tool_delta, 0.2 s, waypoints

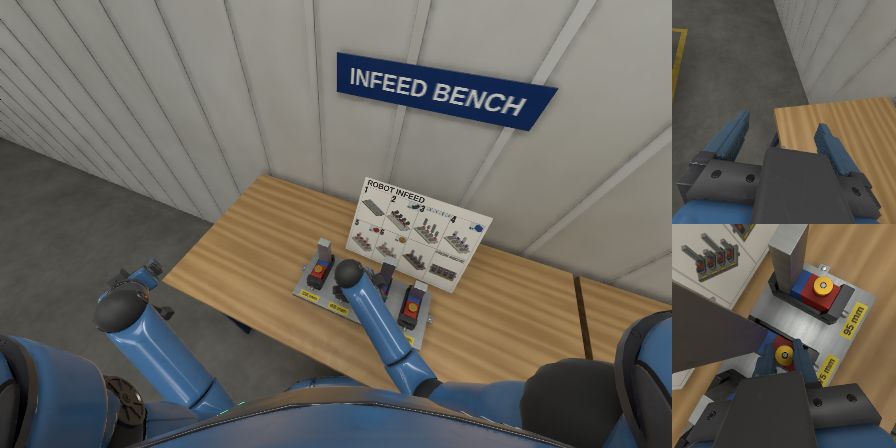R 142 764 303, 49 87 12, 26 -1 -97, 27. L -517 586 274, -56 60 57, 68 -5 73, 94. Base. Camera 851, 0 80 61, 100 0 0

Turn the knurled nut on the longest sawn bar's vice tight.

R498499499498500505508 L500500501500499501500 B500500501
